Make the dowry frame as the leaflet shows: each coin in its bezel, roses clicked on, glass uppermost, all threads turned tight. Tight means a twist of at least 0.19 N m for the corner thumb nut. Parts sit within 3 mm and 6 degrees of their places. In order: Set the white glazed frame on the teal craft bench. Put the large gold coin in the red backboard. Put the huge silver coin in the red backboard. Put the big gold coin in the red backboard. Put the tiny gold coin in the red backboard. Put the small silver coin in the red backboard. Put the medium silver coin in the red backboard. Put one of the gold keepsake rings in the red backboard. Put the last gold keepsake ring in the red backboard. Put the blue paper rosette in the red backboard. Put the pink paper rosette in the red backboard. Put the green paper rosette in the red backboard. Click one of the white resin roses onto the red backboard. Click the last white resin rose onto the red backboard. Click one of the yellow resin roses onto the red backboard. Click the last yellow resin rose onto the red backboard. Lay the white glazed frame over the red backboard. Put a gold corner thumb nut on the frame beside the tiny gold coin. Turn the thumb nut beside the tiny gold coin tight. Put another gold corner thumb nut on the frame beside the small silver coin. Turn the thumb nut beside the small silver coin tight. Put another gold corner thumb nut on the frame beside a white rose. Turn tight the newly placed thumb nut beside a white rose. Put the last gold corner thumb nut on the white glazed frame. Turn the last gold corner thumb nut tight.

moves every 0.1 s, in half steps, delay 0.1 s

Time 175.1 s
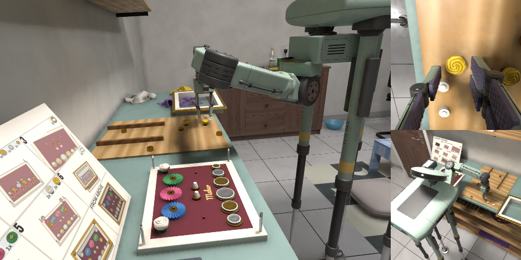C521 R505582515500600500400500490038e513525425

R498536498
R500524500e498506500
R500512500e502494500
Re502496500
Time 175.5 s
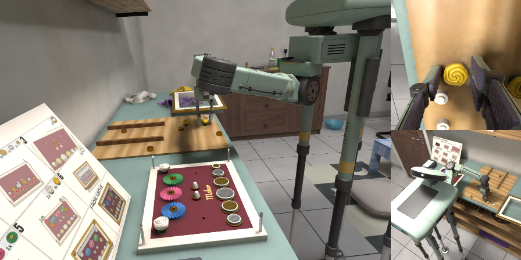C521 R505590515500600501400500491038e513529424

hold
R500500500500500500462
hold
hold
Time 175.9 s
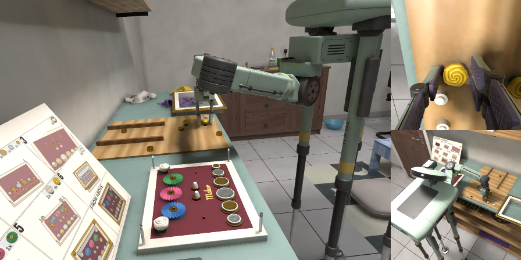C521 R505590515500600501400500491036e513528424

hold
hold
hold
hold
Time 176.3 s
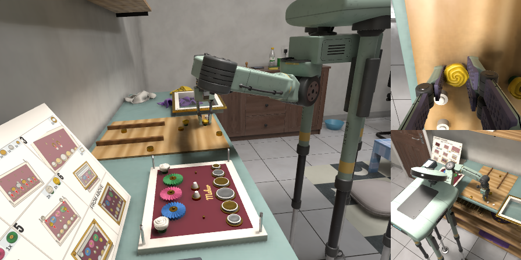C521 R505590515500600501400500491028e513528424

hold
R500486500
R500468498
R499442494
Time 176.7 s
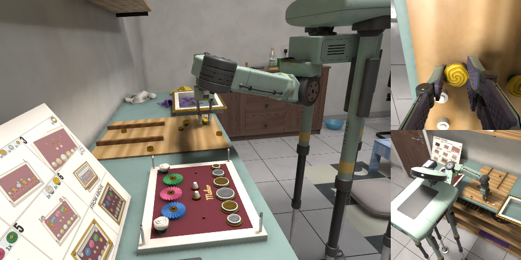C521 R505588515500600501400500491028e513528424

R499424484
R499426455e534474464
R497440424e551484439
R497466404e560506424
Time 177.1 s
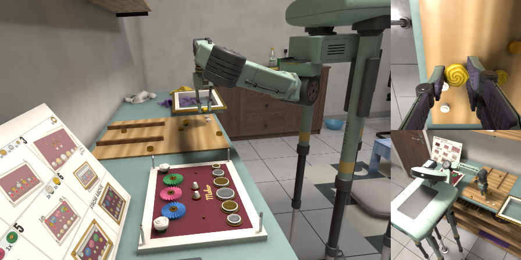C521 R505573508499600501400500491028e517523420

R496486391e568524416
R496500389e573528421
R494502387e586512426
R496502387e597498434
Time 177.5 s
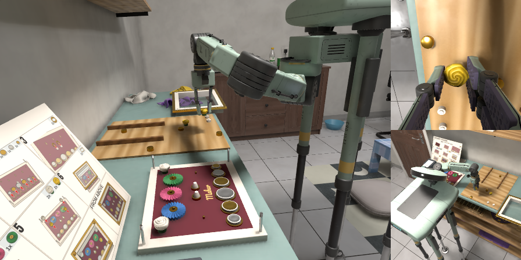C521 R504570485500600501400500491028e532527403

R496500387e597502442
R496500387e601492453
R496502389e593500462
R496502389e584510468
